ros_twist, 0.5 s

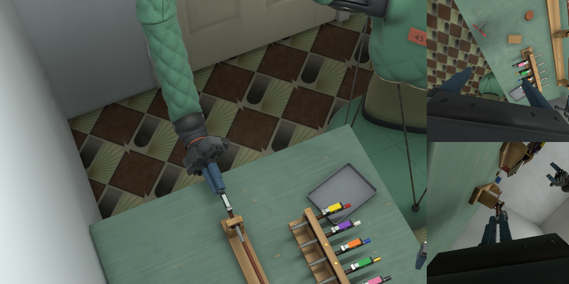R 622 -458 79, 79 61 0, -44 56 70, 8. L 789 77 315, 0 0 -100, 0 -100 0, 110. Camera 1332 -172 1693, -45 -18 -87, -27 96 -6

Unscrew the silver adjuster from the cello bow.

right_twist: {linear: {x: 0.000, y: -0.001, z: 0.000}, angular: {x: -0.14, y: -0.11, z: 0.00}}
right_gripper: {position: 0.006}
left_twist: {linear: {x: 0.000, y: -0.001, z: 0.000}, angular: {x: 0.00, y: 0.00, z: 0.00}}
left_gripper: {position: 0.110}
